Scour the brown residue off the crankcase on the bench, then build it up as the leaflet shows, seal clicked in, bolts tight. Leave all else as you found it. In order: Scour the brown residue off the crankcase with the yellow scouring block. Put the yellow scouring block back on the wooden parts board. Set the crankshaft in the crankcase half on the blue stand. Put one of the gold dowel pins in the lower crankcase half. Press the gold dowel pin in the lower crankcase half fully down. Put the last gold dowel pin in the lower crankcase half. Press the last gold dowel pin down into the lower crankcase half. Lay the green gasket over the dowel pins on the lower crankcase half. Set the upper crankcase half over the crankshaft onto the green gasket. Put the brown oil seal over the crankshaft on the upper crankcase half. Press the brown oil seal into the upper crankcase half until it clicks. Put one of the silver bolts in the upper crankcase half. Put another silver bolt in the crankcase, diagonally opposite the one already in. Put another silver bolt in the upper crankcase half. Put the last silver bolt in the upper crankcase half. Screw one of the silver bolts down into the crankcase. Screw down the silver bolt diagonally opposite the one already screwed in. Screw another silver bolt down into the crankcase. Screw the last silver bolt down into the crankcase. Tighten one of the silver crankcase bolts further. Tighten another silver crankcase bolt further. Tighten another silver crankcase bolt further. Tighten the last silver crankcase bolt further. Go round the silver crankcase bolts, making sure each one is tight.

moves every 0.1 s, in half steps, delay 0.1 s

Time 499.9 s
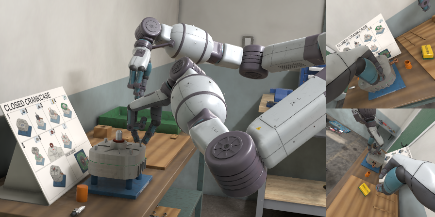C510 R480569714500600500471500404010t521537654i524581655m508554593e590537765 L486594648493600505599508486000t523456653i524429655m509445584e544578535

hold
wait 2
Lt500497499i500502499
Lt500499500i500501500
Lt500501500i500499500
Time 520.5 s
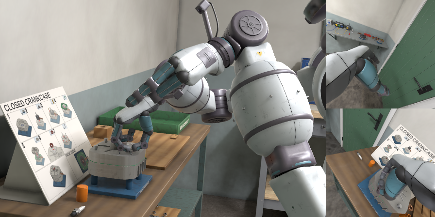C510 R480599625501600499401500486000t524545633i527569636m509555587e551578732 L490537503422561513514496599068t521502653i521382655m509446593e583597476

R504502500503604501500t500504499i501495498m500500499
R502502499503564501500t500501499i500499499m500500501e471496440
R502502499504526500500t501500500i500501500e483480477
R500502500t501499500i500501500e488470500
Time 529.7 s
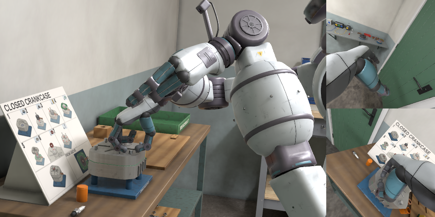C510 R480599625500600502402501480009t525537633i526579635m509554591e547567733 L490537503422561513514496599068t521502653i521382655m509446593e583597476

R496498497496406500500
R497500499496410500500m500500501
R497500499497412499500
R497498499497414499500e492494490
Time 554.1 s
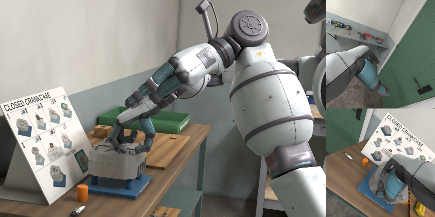C510 R480599625501600501400501499009t524536633i527579636m509553589e543545732 L490537503422561513514496599068t521502653i521382655m509446593e583597476

R497502499497406499500m500501503e536484556
R496500497496414500500t500501500e527478540
R496498497496420500500
R497500499497424499500
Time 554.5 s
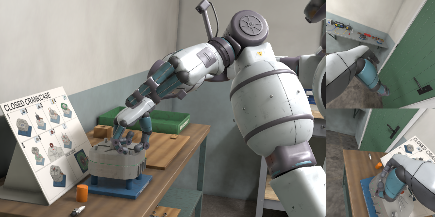C510 R480599625500600501420500440009t524538633i526579636m509554593e549542743 L490537503422561513514496599068t521502653i521382655m509446593e583597476

R497500499497424499500
R497500499497426499500
R499500498497424499500
R498498497499420498500e482576460
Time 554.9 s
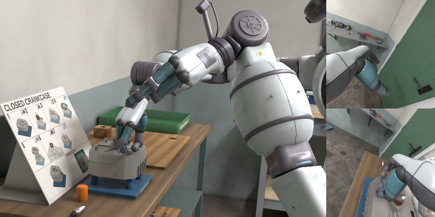C510 R479599624499600501460500408008t524538633i526579636m509555593e550544744 L490537503422561513514496599068t521502653i521382655m509446593e583597476

R500500496499416498500i500499500
R501502497499440498500t500504500i501495500
hold
R501500502t500504500i501495500
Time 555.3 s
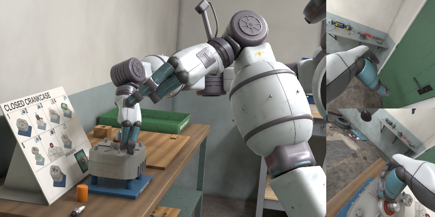C510 R479599624499600500506500400005t524540633i527576636m509555593e546555735 L490537503422561513514496599068t521502653i521382655m509446593e583597476

Rt500503500i501495500
Ri500495500
R499502498499504498500t500503500i500495500
R499502498499528498500t500504500i500499499e508468523
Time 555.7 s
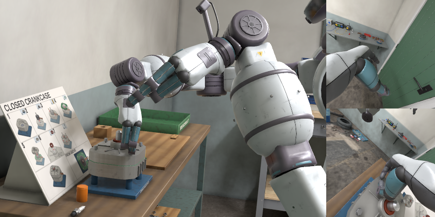C510 R480599624500600500506500400000t524543633i527571636m509555593e545555735 L490537503422561513514496599068t521502653i521382655m509446593e583597476

R499502503502556499500t500504500e516420546
R500500504501574502500t500503498i501496498m500500499e521404550
R502500503500576500500t500502498m500500498
R501502502498572501500m500500497
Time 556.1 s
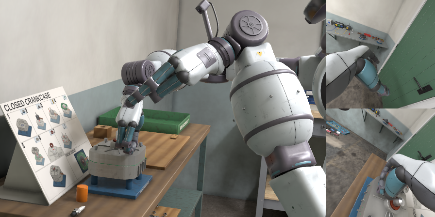C510 R479599624500600501468501405000t524545633i527571636m509555592e548543741 L490537503422561513514496599068t521502653i521382655m509446593e583597476

R501504502498570501500i501494497m500500496e511462517
R502504503500570500500t501503499i501494497m500500496
R502504503500572500500t501504499i501494497
R502502503501574502500i501493496m500500498
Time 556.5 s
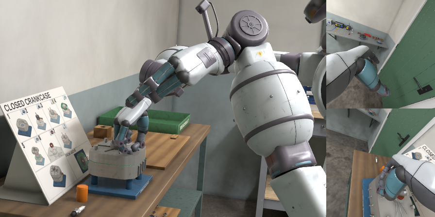C510 R479599624501600500427501432000t524544632i527570636m509555588e550534744 L490537503422561513514496599068t521502653i521382655m509446593e583597476

R504502503501576502500t500505498i501492496m500500498e484496479
R504504503503584501500t500505498
R504504503502594499500i502491495m500500498e462498439
R504504500502606499500
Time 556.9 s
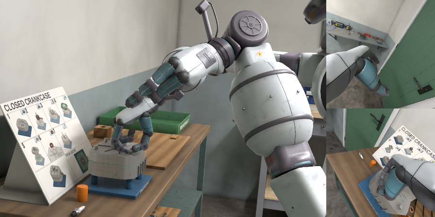C510 R480599625501600499402500481000t525545632i527570636m509555586e547534740 L490537503422561513514496599068t521502653i521382655m509446593e583597476

R504504500503610501500t501506498i502490495e448506407
R504502500503580501500
R502502499504538500500t501508497i502490494m500500498
hold
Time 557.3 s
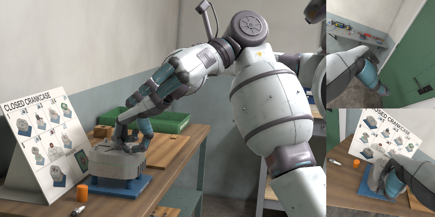C510 R480599625500600498409501542000t525545632i528569636m509555584e539535726 L490537503422561513514496599068t521502653i521382655m509446593e583597476

Rt501509496i502489493
hold
Rt500506498i500493496
Rt500501500i500499500
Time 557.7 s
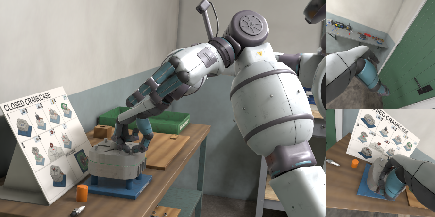C510 R480599625500600500410500544000t525545632i528569636m509555583e538535724 L490537503422561513514496599068t521502653i521382655m509446593e583597476

R500502500500502500500t500499500i501500500
Ri501501500
Rt500498500i500502500
R502502499502502499500i500502500
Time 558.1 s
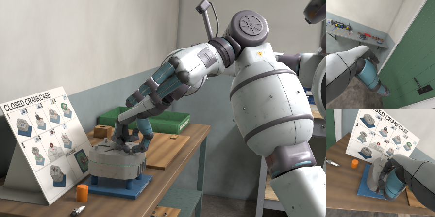C510 R480599625500600499410500544000t525544632i528570636m509555583e538535724 L490537503422561513514496599068t521502653i521382655m509446593e583597476

R500502500500488500500t501495500i500505500
R499500498500450500500t500493500i499508499m500500504e522492543
R498500501500416500500t499495501m500500507
R497496504498402501500t499498501i498504500m500500507e547492584
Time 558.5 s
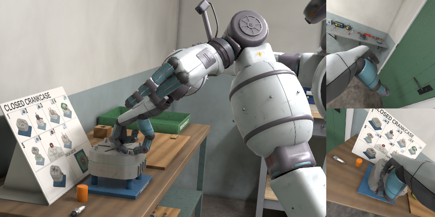C510 R480600625501600501403500525007t525538632i528577635m509555585e539535726 L490537503422561513514496599068t521502653i521382655m509446593e583597476

R497500504497402499500i499501500m500500506
R496498500497406502500e540488564
R496500497496412500500e532480544
R497498499496422500500
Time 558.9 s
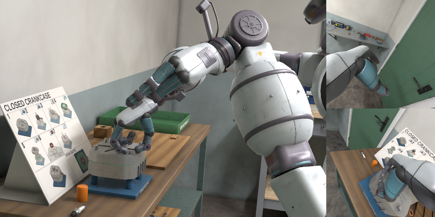C510 R480600625500600501409500459009t524538633i526579635m509554592e547533740 L490537503422561513514496599068t521502653i521382655m509446593e582597476

R497496499497428499500m499500501
R500502500497432499500
R497498499497432499500m500500501
R496500497497432499500
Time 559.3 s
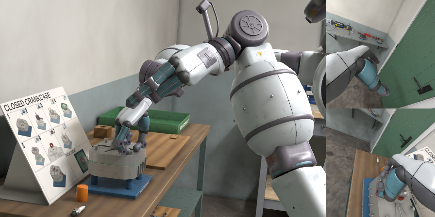C510 R480599624500600501439501421009t524538633i526579635m508554593e550532744 L490537503422561513514496599068t521502653i521382655m509446593e583597476

R496500497497432499500e489570483
R498500497500426500500e483614466
R501502497500418500500e478636444
R499500498499434498500t500504500i500496500
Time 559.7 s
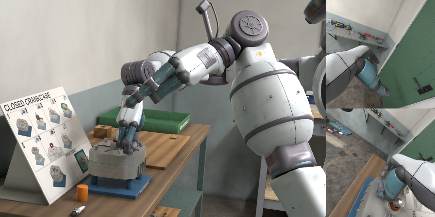C510 R480599624499600500485500401009t524538633i526579635m509554593e548545741 L490537503422561513514496599068t521502653i521382655m509446593e583597476

Rt500505500i500495500
Ri500495500e497508490
Rt500503500i501495500
R503500501500502500500t500502500i501495500
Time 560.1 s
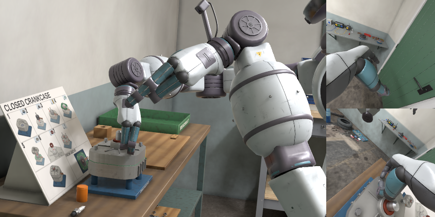C510 R479599624500600500507500400002t524542633i527574635m509554593e545557734 L490537503422561513514496599068t521502653i521382655m509446593e582597476

Rt500503500i501495500
R498502501500522500500t500503500i500495500e509482520
R499502503502552499500t500504500i499500500
R500500504500574500500t500503498i500497498m500500499e525462550
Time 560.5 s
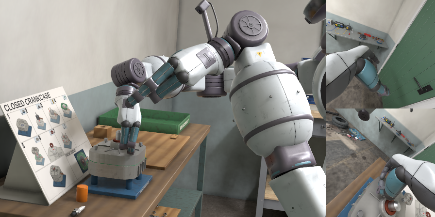C510 R479599624500600500497500400000t524544634i527570636m509554593e546556735 L490537503422561513514496599068t521502653i521382655m509446593e583597476

R502502503498578501500i501496497m500500497
R501502502498578501500m500500496e517452534
R501502502500576500500i501494497m500500496
R501502502500576500500t501502499m500500497
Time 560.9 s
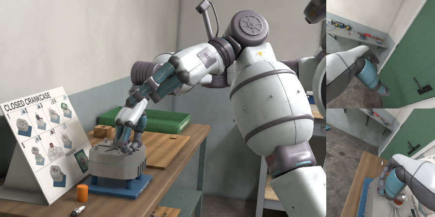C510 R479599624501600500446501416000t524545632i527570636m509555590e550548743 L490537503422561513514496599068t521502653i521382655m509446593e583597476

R502502503500576500500t501504499i501494497m500500498e497484499
R502502503499578503500i501493497m500500498
R504502503501584502500m500500498
R504502503501594502500t500505498i501492496m500500498e469504453
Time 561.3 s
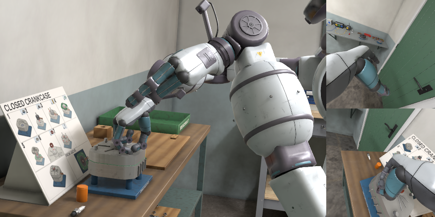C510 R480599625500600499410500456000t524545632i527570636m509555587e549544743 L490537503422561513514496599068t521502653i521382655m509446593e583597476

R503504501502602499500i502491495m500500498
R503504501502610499500t501506498e450504414
R504502500503604501500t500504499i501494497
R502502499504566503500t500501500i500499500m500500501
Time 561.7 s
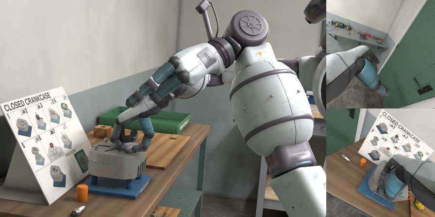C510 R480599625501600498403501526000t525545632i527569636m509555585e542545732 L490537503422561513513496599068t521502653i521382655m509446593e583597476

R502502499504526500500t500500499i500501500
Rt501499500i500501500
R501502502502502499500i500502500
R500502500t500498500i499502500
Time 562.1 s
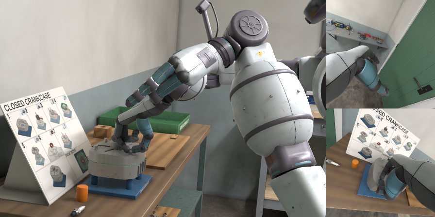C510 R480599625500600500410500544000t525544632i527570636m509555586e538546724 L490537503422561513514496599068t521502653i521382655m509446593e583597476

R499502498500490500500t500495500i499505500
R499502498500454500500t500491501i499508500m500500503e520488544
R498500501500420500500t500494501m500500505
R497498504498404501500t500498501m500500505e546490582
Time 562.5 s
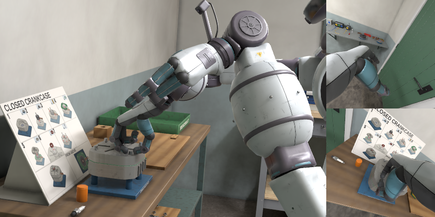C510 R480600625500600501403500526007t525538633i526577636m509555587e539546726 L490537503422561513514496599068t521502653i521382655m509446593e583597476

R497496504497400499500i500501499m500500504
R497496502496404500500e542492568
R496500497496410500500e533482550
R496498497496416500500
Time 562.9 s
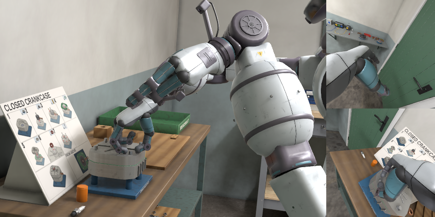C510 R480600625501600501408501460009t524538633i526579635m509554592e547544740 L490537503422561513514496599068t521502653i521382655m509446593e583597476

R496496497496422500500e513488520
R499500498497426499500
R497498499497426499500
R497496499497426499500
